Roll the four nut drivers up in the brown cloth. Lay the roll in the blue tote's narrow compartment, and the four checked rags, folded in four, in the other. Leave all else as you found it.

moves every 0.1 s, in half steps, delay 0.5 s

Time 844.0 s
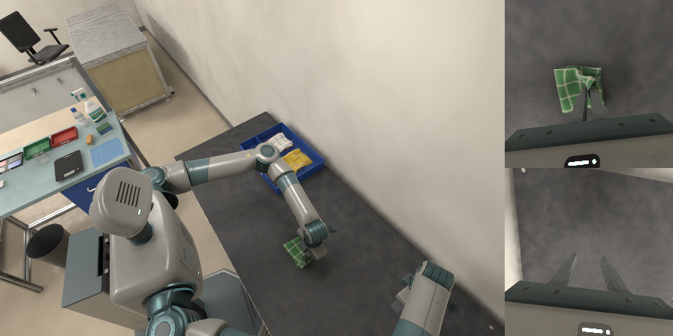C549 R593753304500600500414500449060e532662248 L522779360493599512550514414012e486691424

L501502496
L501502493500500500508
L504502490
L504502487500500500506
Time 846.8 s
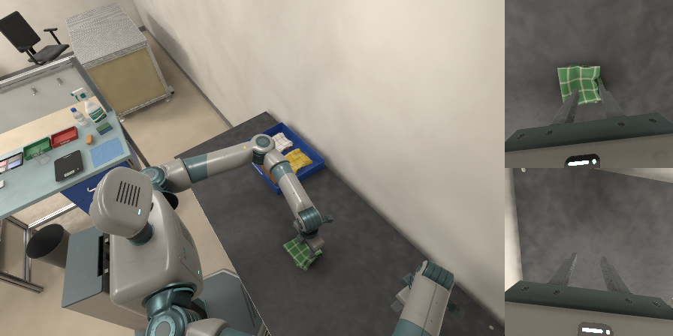C549 R593753304500600500414500449060e532662248 L521770363500600500551500414049e481688437

L478518535496500499500
L484514527
L489508514499500499500
hold
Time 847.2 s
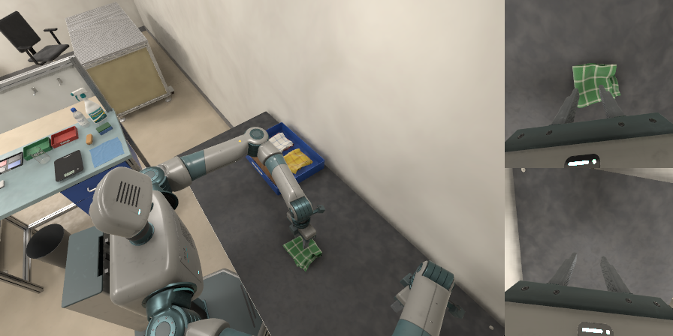C549 R593753304500600500414500449060e532662247 L515771373502600498551497414049e475688447

hold
hold
L494508503497508500493
L493520504496514499487
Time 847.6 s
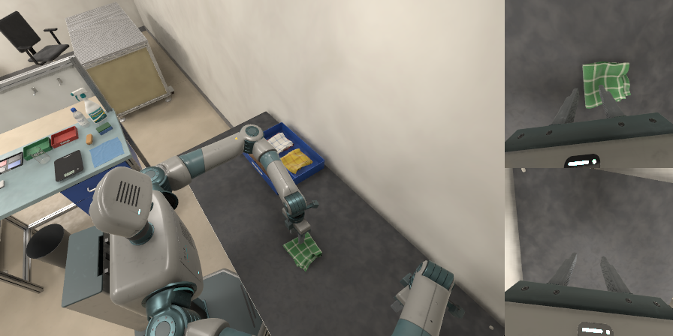C549 R593753304500600500414500449060e532662247 L513774377502600496551495414049e470690453

L491528506496516499500
L494530506497512497500
L497526503
L497522500
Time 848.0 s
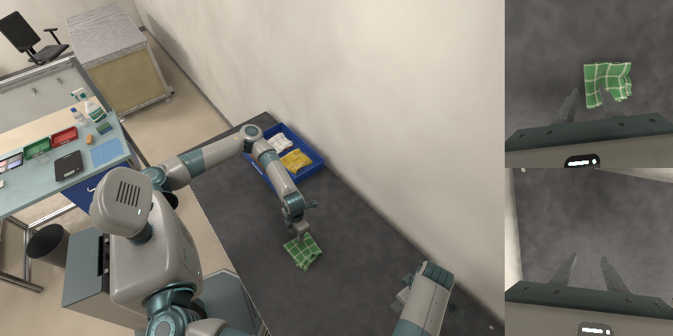C549 R593753304500600500414500449060e532662247 L512774377503600496550495414042e470690453

L497518500
L497516500500500500497
L497518500
L499516499
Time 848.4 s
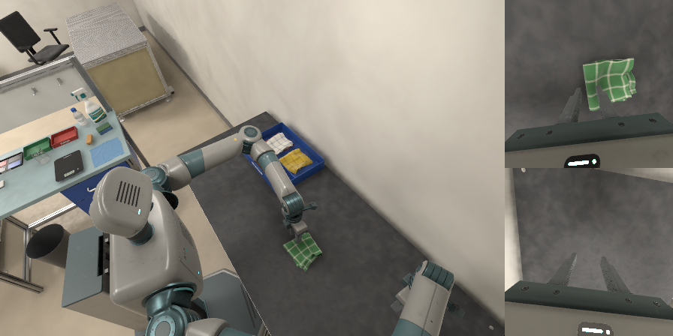C549 R593753304500600500414500449060e532662248 L512779378503600493543493410036e468693454

hold
hold
L499500501
hold
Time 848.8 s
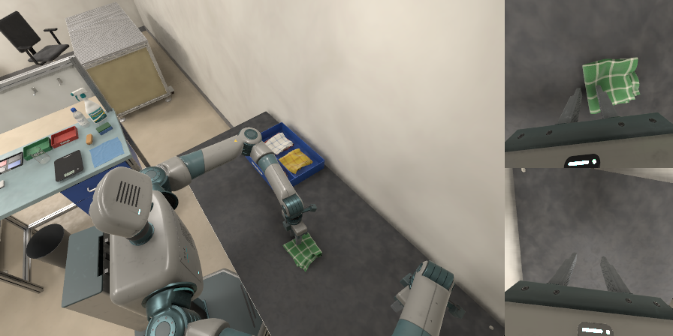C549 R593753304500600500414500449060e532662247 L512783378503600493543493410036e468695454

hold
hold
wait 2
L497502500
L497504500
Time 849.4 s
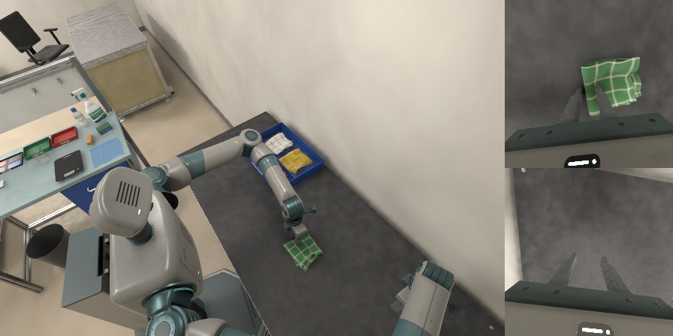C549 R593753304500600500414500449060e532662247 L512784377503600493543492410033e468697453

hold
hold
L499504501
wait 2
L497504500500500500496
L499504499
L500504497499500499496
L501504496
L500504497500500500496
L500504494500500500500
L500504494500500500495
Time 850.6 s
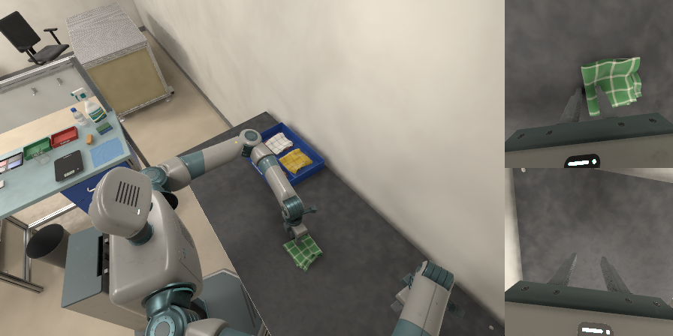C549 R592753304500600500414500449060e532662248 L512784377503600493543492410029e468697453

L500504494
L501502493499500499494
L500504492
L502504490497500500494
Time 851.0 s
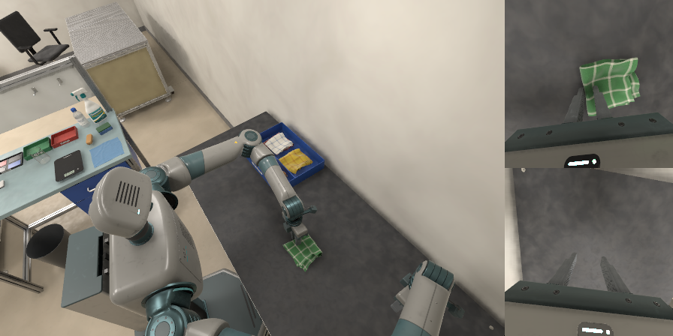C549 R592753304500600500414500449060e532662248 L512784377504600492543492410021e468697453

L499502490
L499504490497500500496
L497504489
L499506487
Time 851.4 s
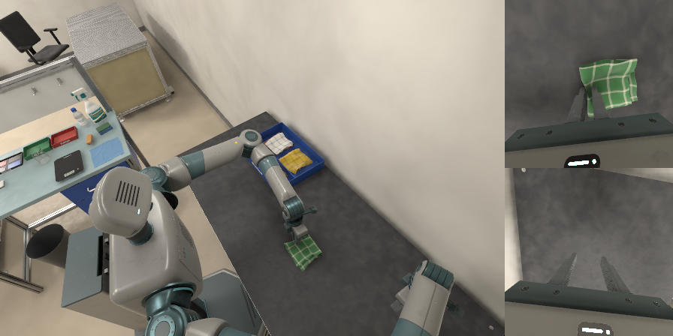C549 R592753305500600500414500449060e532662248 L513784376504600492543491410014e468697453

L499504487
hold
hold
L494502494
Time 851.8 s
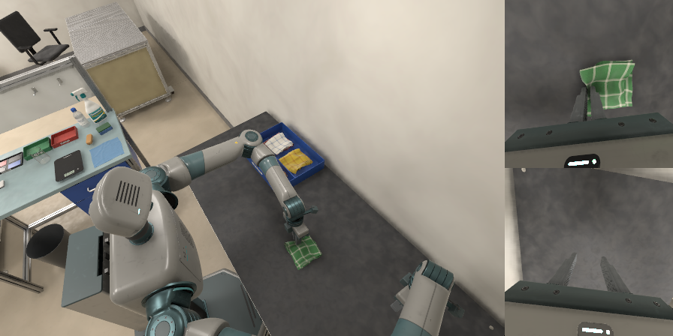C549 R592753304500600500414500449060e532662248 L513784376504600492543491410007e468697453

L494502494
hold
L496504496
hold
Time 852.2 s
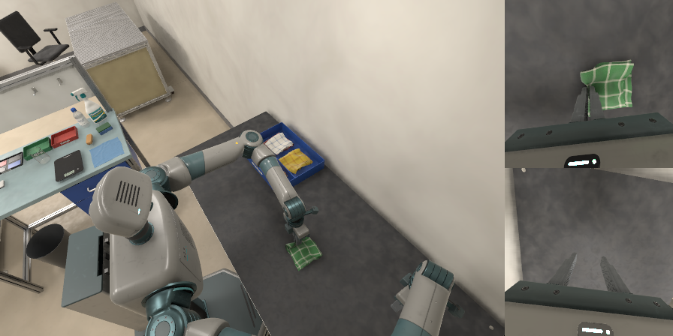C549 R593753304500600500414500449060e532662248 L514784375504600492543491410005e469697452

hold
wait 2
L496502496
L496500496
L496496496
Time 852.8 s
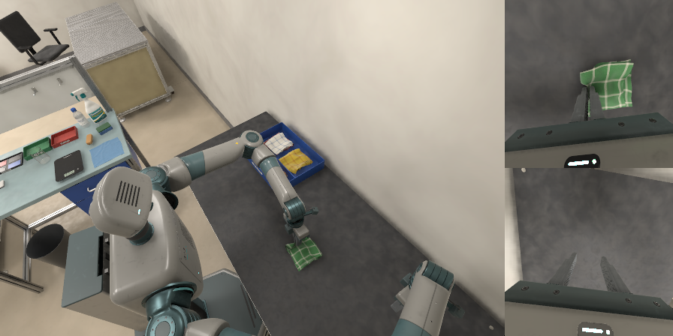C549 R593753304500600500414500449060e532662247 L514784374504600491543490410005e469697452

L496492496
L496488496
L499484496501500499500
L500482497
L500482497503500500500
L499478499
L499476496
L500472494503500503500
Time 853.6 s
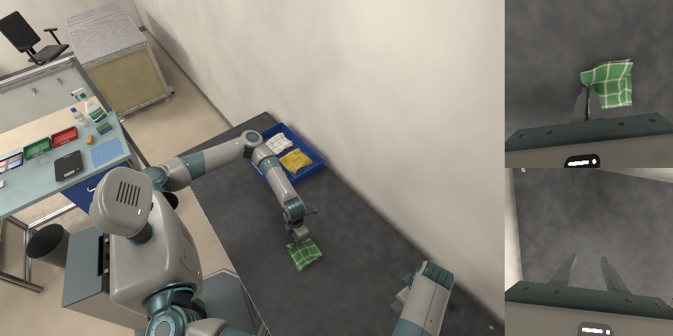C549 R593753304500600500414500449060e532662247 L513783374504600491543490410004e469697452

L501470493504500501500
L503468492504500501500
L503468492504498501500
L503468489504498504500
